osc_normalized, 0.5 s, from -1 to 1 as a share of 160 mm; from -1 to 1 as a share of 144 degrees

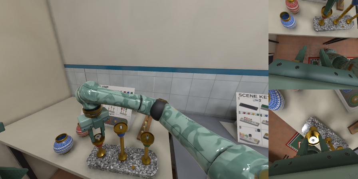R 548 -103 145, 0 -1 -100, 10 -99 1, 35. L 483 97 180, 23 -45 -86, -89 -46 0, 45. Base. Head -36 20. Camera 202 -55 480, 76 -55 -34, -59 -81 0

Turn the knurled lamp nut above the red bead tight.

[0.000, -0.002, 0.001, 0.000, 0.002, 0.256, 1.00, 0.000, 0.000, 0.000, 0.000, 0.000, 0.000, 0.18, 0.000, 0.000, 0.000, 0.000, 0.000]
